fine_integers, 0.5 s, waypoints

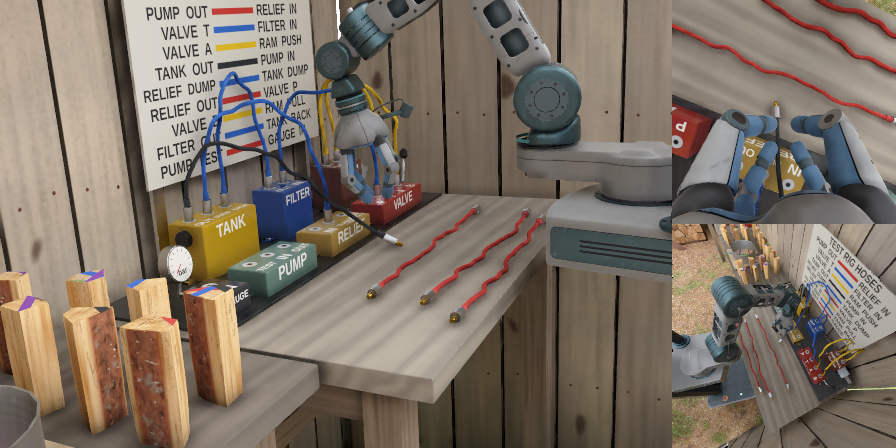R 528 116 122, -19 -13 -97, 18 97 -16, 33, tips 0 -26 157, 26 0 157, 0 26 157, -26 0 157. Base. Camera -335 1281 445, 62 -74 -26, -78 -63 -7
52751,11592,12182,-2826,-29460,2135,3303,0,-2595,15747,2564,0,15723,0,2608,15746,-2602,0,15727,0,0,0

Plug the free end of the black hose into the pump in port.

52363,10020,7978,-1644,-28898,3128,3402,0,-2599,15745,2552,0,15755,0,2655,15728,-2573,0,15715,-20,0,11
